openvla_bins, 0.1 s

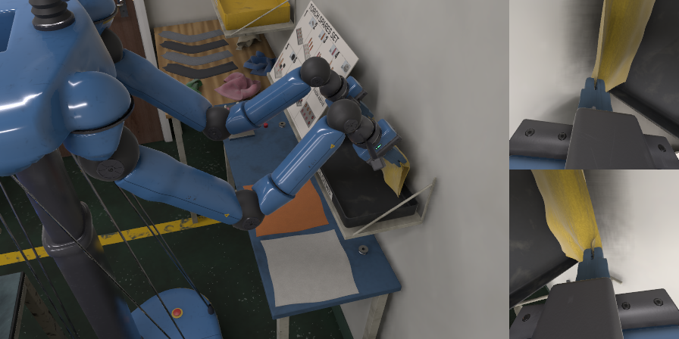R 353 -25 1116, 71 41 57, 67 -64 -38, 2. L 310 -153 1260, 71 40 58, -67 64 38, 2. Base. Camera 1196, -4 -74 -68

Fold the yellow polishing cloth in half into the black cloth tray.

132 127 129 128 128 128 0 131 128 128 128 128 128 0 128 128 128
